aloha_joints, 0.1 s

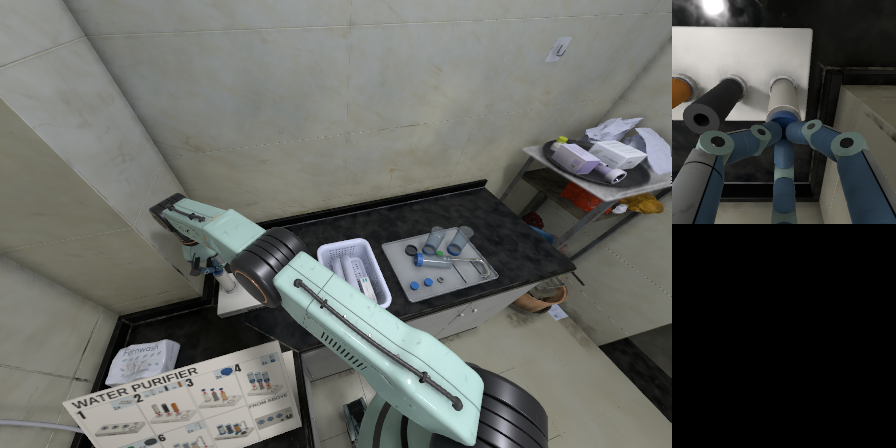R joints -41 68 34 -4 73 -19, 529 464 191, 1 1 -100, 49 87 1, 6, tips 0 -11 146, 9 5 146, -9 5 146. Torso joints 306. Base. Head -16 48. Camera 46 188 827, 65 -18 -74, -27 -96 0
[-0.711, 1.188, 0.590, -0.066, 1.278, -0.329, 0.04, 0.000, -0.011, 0.146, 0.009, 0.005, 0.146, -0.009, 0.005, 0.146, 0.306, 0.000, 0.000, 0.000, -0.274, 0.832]

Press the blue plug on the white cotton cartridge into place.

[-0.710, 1.207, 0.579, -0.066, 1.270, -0.329, 0.06, 0.000, -0.012, 0.147, 0.010, 0.006, 0.147, -0.010, 0.006, 0.147, 0.306, 0.000, 0.000, 0.000, -0.275, 0.832]
